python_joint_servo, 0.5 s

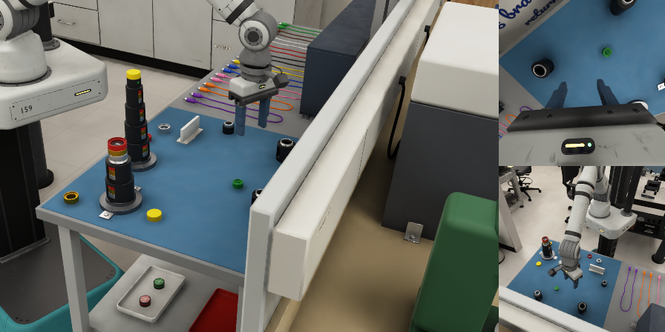R joints -26 45 84 0 51 31, 619 274 117, 0 0 -100, -7 -100 0, 58. Torso joints 544. Base. Camera 1400 -607 732, -56 64 -52, 72 69 6
arm.servo_j([-0.458, 0.794, 1.463, -0.006, 0.885, 0.535])
arm.gripper.move(0.058)
torso.move(0.544)
base.move(0.000, 0.000, 0.000)

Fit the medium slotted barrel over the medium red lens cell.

arm.servo_j([-0.563, 1.012, 1.133, -0.003, 0.992, 0.638])
